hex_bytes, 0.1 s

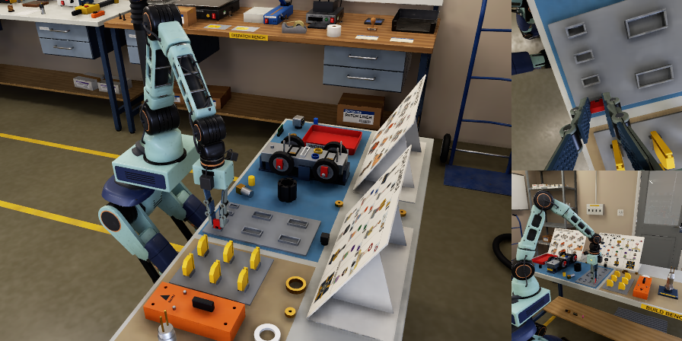R -132 805 1086, 0 100 1, 93 0 -37, 21. Base. Camera 848, -1 51 86, 100 3 0

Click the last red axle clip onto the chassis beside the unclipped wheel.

8118057A2800800800FFF800800800
